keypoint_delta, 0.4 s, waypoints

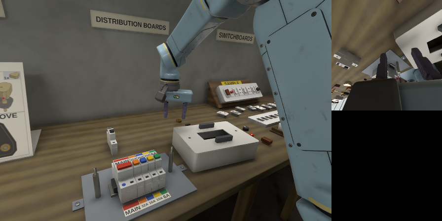R 18 211 527, 0 100 0, 100 0 -6, 50. Camera 333, 2 35 94, 100 -6 0

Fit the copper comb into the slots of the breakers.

R561537589507501469496501535
